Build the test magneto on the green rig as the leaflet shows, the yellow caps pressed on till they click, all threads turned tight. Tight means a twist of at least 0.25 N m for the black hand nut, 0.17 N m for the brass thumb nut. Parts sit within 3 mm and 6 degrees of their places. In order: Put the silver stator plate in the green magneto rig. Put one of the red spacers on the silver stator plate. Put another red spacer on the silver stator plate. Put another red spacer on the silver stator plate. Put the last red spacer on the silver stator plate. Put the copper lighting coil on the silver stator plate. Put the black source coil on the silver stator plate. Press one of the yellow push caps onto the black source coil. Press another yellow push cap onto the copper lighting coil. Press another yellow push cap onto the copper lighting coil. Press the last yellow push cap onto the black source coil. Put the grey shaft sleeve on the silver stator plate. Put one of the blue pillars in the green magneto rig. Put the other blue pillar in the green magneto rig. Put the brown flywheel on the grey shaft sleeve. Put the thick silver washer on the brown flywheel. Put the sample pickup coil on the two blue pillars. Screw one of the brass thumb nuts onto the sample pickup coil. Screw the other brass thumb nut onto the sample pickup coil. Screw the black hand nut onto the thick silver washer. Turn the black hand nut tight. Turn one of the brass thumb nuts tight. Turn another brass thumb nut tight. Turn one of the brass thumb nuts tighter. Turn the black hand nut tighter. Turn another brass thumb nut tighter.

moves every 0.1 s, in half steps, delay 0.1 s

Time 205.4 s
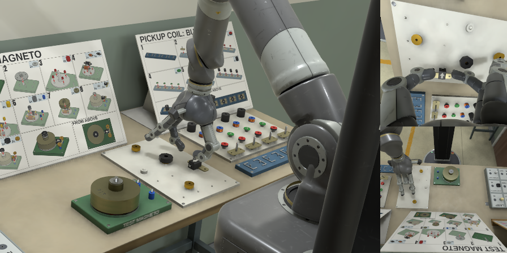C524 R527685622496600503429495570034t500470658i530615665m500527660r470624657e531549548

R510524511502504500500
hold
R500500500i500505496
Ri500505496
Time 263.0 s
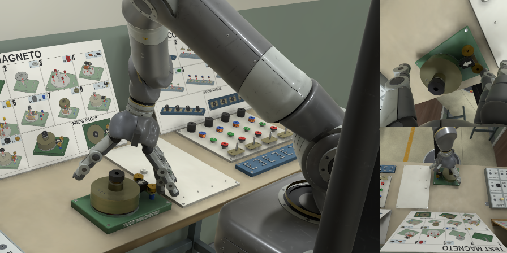C524 R483681570483599498598517510152t500407676i530625657m500600674r470624657e499551494

R472498505m500481508
R470492503m500478509e492508490
R472484497m500474511e498500483
R480472499m500472511e509488488
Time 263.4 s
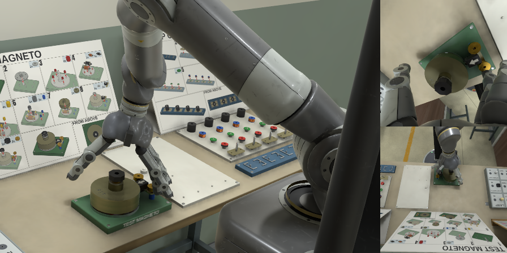C524 R479681569483599498598517507152t500407676i530625657m500597675r470624657e497553491

R496468507m500489504
R513478538m500502499
R523496565m500506498
R518520552m500510497
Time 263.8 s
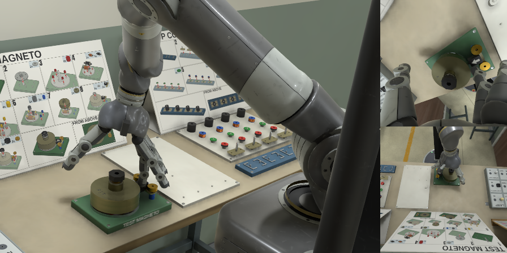C524 R480675574483598499598517510151t500407676i530625657m500581681r470624657e499552497

R510532517m500507497
R503526488m500504498
R507514479m500502499
R511506480
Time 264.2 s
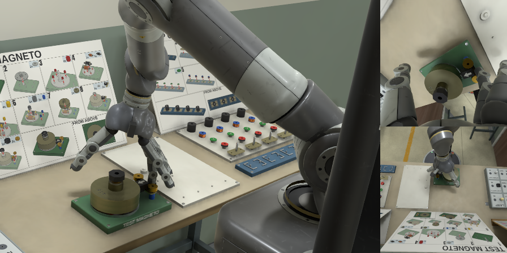C524 R482681578483598498598517511152t500407676i530625657m500589678r470624657e497554499

R514504475
R511502472m500502499
R505500470
R496500472m500495502
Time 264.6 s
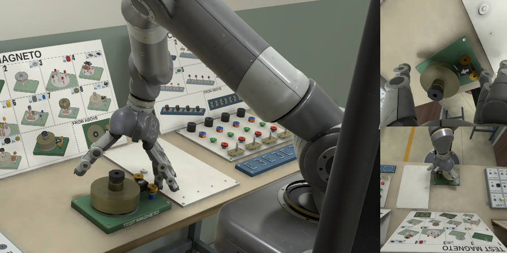C524 R485681574483599499598517512152t500407676i530625657m500596675r470624657e499552497

R492500475m500492504
R484500480m500490505
R477500486m500488506
R474500498m500485506
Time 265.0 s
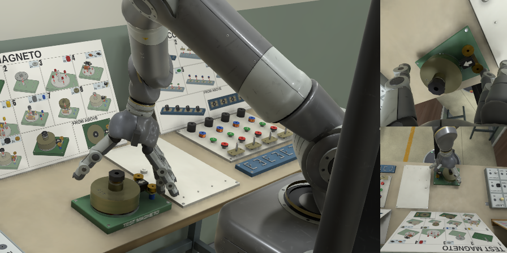C524 R483681570483599498598517510152t500407676i530625657m500600674r470624657e498551494

R474498506m500481508
R473492502m500478509
R470484495m500474511
R478474499m500472511
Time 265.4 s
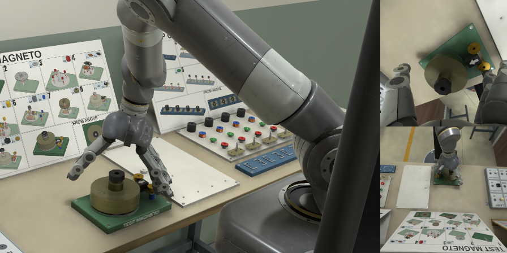C524 R480681569483599498598517507152t500407676i530625657m500598675r470624657e498552492

R495470503m500487504
R500478502m500501499
R499490498m500505498
Rm500507498
